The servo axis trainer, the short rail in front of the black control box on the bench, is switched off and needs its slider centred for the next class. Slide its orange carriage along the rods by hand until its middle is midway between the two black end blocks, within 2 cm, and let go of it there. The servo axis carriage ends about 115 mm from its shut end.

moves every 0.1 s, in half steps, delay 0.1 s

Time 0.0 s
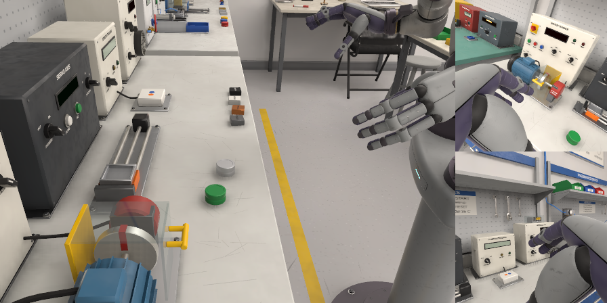C529 R567558502421559486449449569105t516488636i528615637m506616638r482616634 L567564396433561542556505583105t517512636i528385637m505384638r482384634

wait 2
Lr501510502
Lr504541499
Lr506569479
Lr505569459
Lr503542463
hold
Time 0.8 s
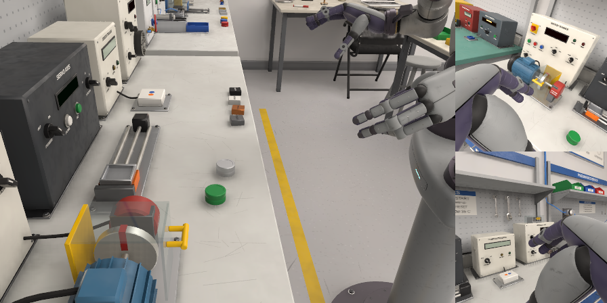C529 R567558502421559486449449569105t516488636i528615637m506616638r482616634 L567564396433561542556505583105t516512636i528385637m506384638r488451617

Lr500505490
Lr500503491
L489504504496502499500t500494501i499506501m500506500r500502493
L470508508492504500500t500489501i499511501m500512500
L446512514485508501500t500488501i499512500m500512500
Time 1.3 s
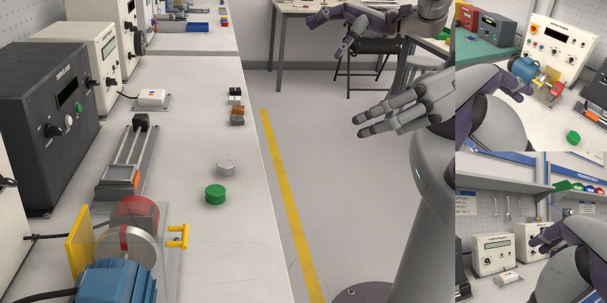C529 R567558502421559486449449569105t516488636i528615637m505616638r482616634 L566564396433561542556505582105t517511636i528387638m505385638r489469589

L429516519479512502500t500488500i499510500m500512500
L412520524475514501500t500489500i499510500m500512500
L405522526473514503500t500488500i499511500m500512500
L401526528471516503500t500488500i499510500m500512500
L401526526471516503500t500489500i499510500m500512500
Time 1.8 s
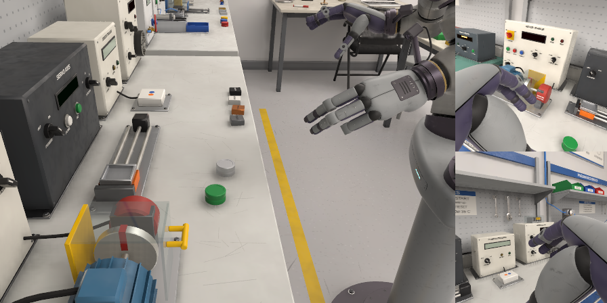C529 R567558502421559486449449569105t516488636i528615637m506616638r482616634 L546570401437569537565521573070t517492637i526405638m505406638r489469588

L399528525471516503500t500490500i499511500m500512500
L401528526471514503500t500491500i499512500m500511500
L404530522471514503500t500491500i499506500m500505500
L402532522471516503500t500497500i500505500m500503500
L402534520471516501500t500497500
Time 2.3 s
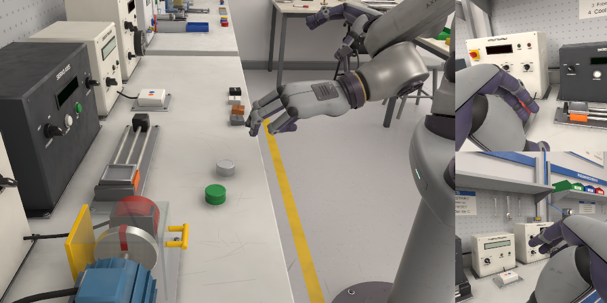C529 R567558502421559486449449569105t516488636i528615637m506616638r482616634 L516579409441577525576541551037t517475637i525421638m505423638r489469588

L402534520471516501500t500495499i500506499m500505499r500501499
L403534518471514503500t500498500i500501500m500501500r500501500
L403538518471514503500r500500501
L403540516471516503500i500498500
L406540512473516503500m500499500r500499500
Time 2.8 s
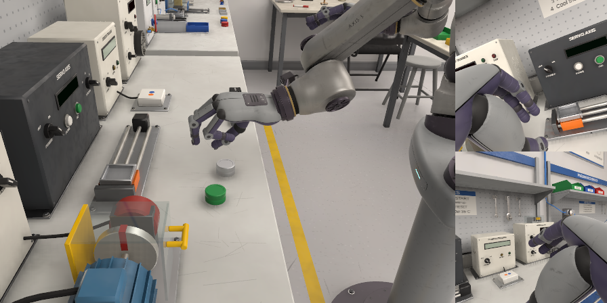C529 R567558502421559486449449569105t516488636i528615637m505616638r482616634 L492588414444582513581551529031t517473637i525425638m505425638r489470588

L412540511473514503500
L421538509475512501500
L438532504481510502500
L453524501485508501500
L471514501489506502500
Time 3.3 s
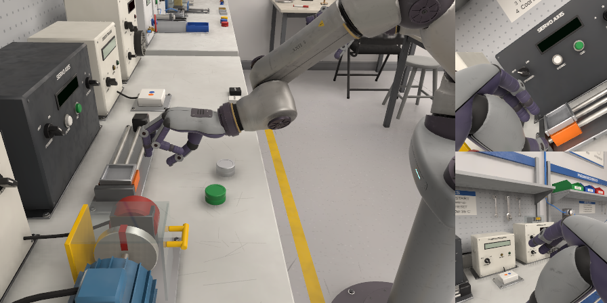C529 R567558502421559486449449569105t516488636i528615637m506616638r482616634 L470598417444583501582556506033t517473637i525424638m506424638r489469588

L488506500496502501500
hold
hold
L498498500
L486504508
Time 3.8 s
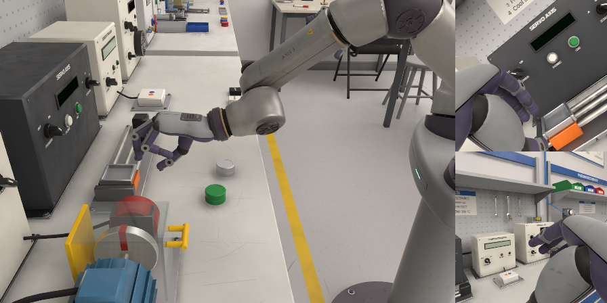C529 R567558502421559486449449569105t516488636i528615637m506616638r482616634 L466600417443582499582557501033t517473637i525424638m506424638r489469588

L473510515
L468518518
L470522517
L475528515
L479534512
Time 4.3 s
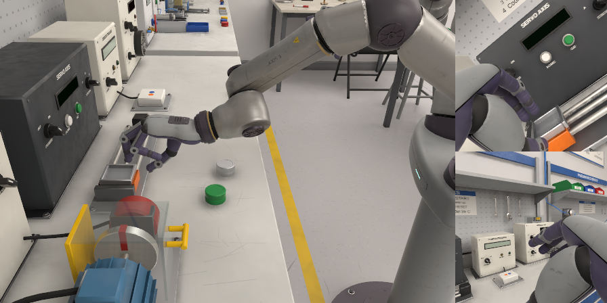C529 R567558502421559486449449569105t516488636i528615637m506616638r482616634 L459604420443582499582557501033t517473637i525424638m505424638r489469588

L486534508
L491532504t500496500i500503500m500503500
L495524503t500494500i500505500m500505500
L498516500m500505500
L500508500t500495500i500505500m500505500
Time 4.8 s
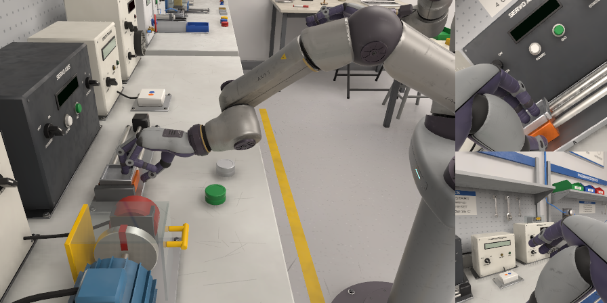C529 R567558502421559486449449569105t516488636i528615637m506616638r482616634 L456612422443582499582557501025t517469637i524427638m505427638r489469588

Lt500495500i500505500m500505500
Lt500495500i500505500m500500499
Lt500495500i500501500m500499500
Lt500495500
L501502504t500495500
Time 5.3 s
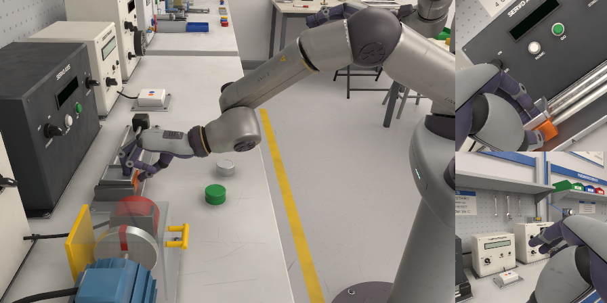C529 R567558502421559486449449569105t516488636i528615637m506616638r482616634 L456613422443582499582557501016t517462637i524431638m506429638r489469588

L500502522500502500500t500494498i499506499m500503499r500501499
L497502544i499507498m500504498r500501497
L496502550500502500500t501494498i499508498m500505498r500501496
L498504563i500505499
R500500502 L499504567500508498500t502492498m500502500r500501498
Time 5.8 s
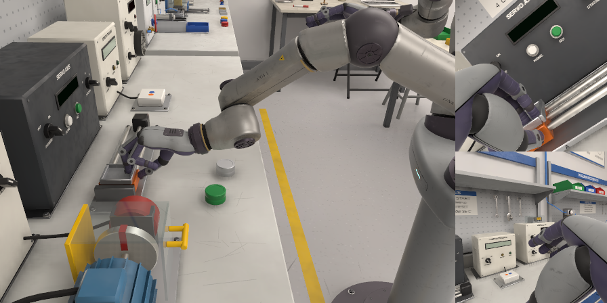C529 R567558502421559486449449569105t516488636i528615637m505616638r482616634 L455612425442582498582558503013t515462637i524433638m506432637r489470585

L501506569500512498500
L501506569
L500506571
L500506571498514498500
L500506571
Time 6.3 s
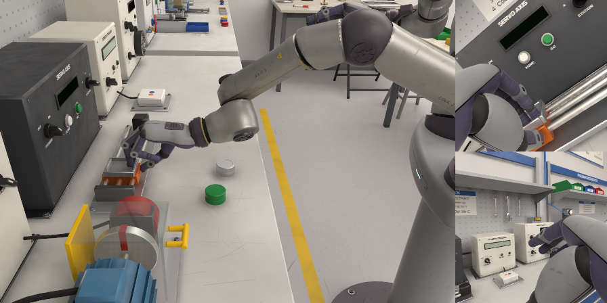C529 R567558502421559486449449569105t516488636i528615637m505616638r482616634 L455612433442582498582558503012t515463637i524434638m506433637r489471583

R500500502 L500506571
L500506571
L500506571500514500500
L500506571
L501506569498514498500
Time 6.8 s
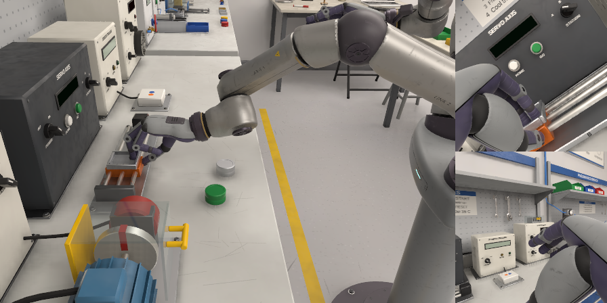C529 R567558502421559486449449569105t516488636i528615637m505616638r482616634 L454612441442581499581558502013t515463637i524434638m505433637r489471583

L501506569498514498500
L503506570
L502506572500514500500
L500506571500516500500
L501506569
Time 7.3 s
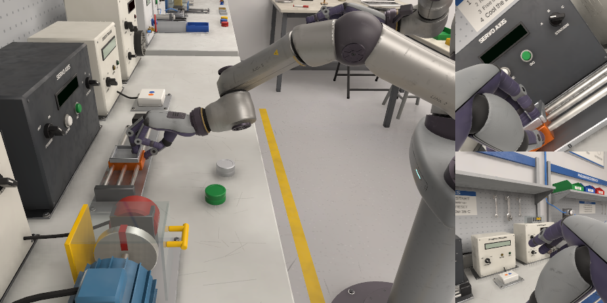C529 R567558502421559486449449569105t516488636i528615637m505616638r482616634 L454612448442581500581558501013t516463637i524434638m506433637r489471583

L503506560
hold
hold
hold
R500500502 L502506533
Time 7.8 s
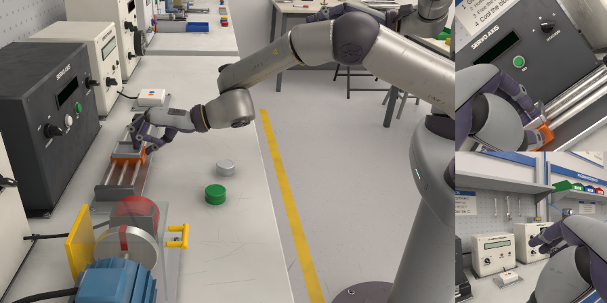C529 R567558502421559486449449569105t516488636i528615637m505616638r482616634 L454612452442581501581558499013t516463637i524433638m505433637r489471583

hold
L503506529
hold
L501504525t501493498i500503499
L500502508t500498500i500501500
L499496494t500501500i500499500m500499500
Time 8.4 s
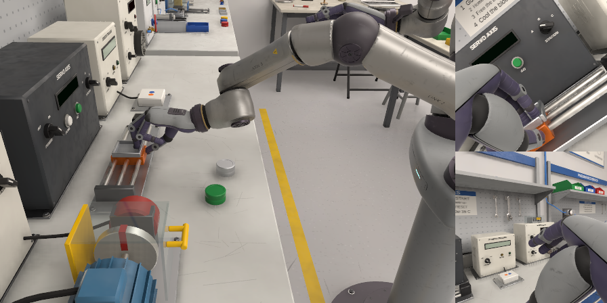C529 R567558502421559486449449569105t516488636i528615637m506616638r482616634 L454612452442582502582558498013t516462637i524433638m506433637r489471583

L500488492t500502500i500499500
L501476494t499502500i500498500m500497500
R500500500 L509462496t499502500i500497500m500497500
L517452495t500507500i501494500m500494500r500500501
L534448492t500511500i501490500m500489501r500499503
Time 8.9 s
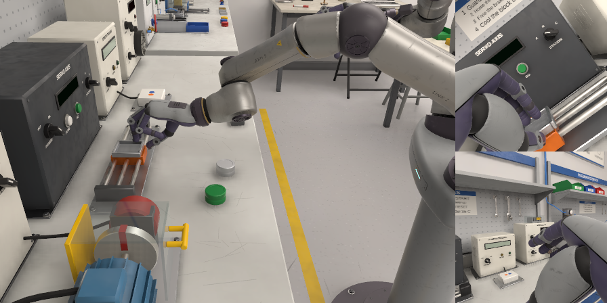C529 R567558502421559486449449569105t516488636i528615637m505616638r482616634 L455606451442582503581558496019t516465637i524430638m506430637r489471583

L549448489t500515500i501487500m500484501r500499503
R500500498 L560452485t500516499i501485499m500482500r500499503
L564462484t500517499i502484499m500482500
L566472484t500518500i502483500m500482500
L562480484t500514500i501487500r500500501
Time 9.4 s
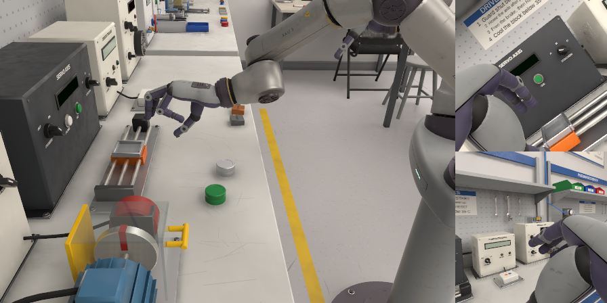C529 R567558502421559486449449569105t516488636i528615637m506616638r482616634 L470594447442581503581558496064t516488637i526409638m505405638r489470587

L550486485i501492500m500494500
L536492491m500499500
L519498496m500501500
L506498499
hold
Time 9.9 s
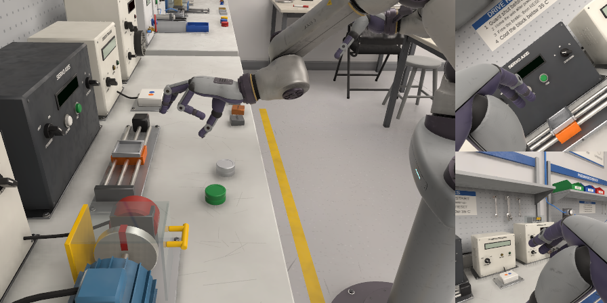C529 R567558502421559486449449569105t516488636i528615637m506616638r482616634 L480591445442582503581558496085t516499637i527398638m506397638r489470588

L500500500
hold
hold
hold
hold
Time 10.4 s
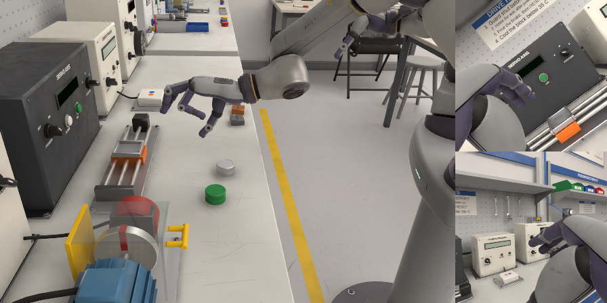C529 R567558502421559486449449569105t516488636i528615637m505616638r482616634 L480591445442582503582558496085t516499637i527398638m505397638r489470588

hold
hold
hold
hold
hold
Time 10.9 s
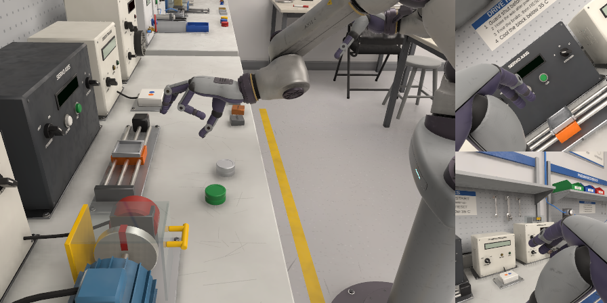C529 R567558502421559486449449569105t516488636i528615637m506616638r482616634 L480591445442582503582558496085t516499637i527398638m506397638r489470588

done
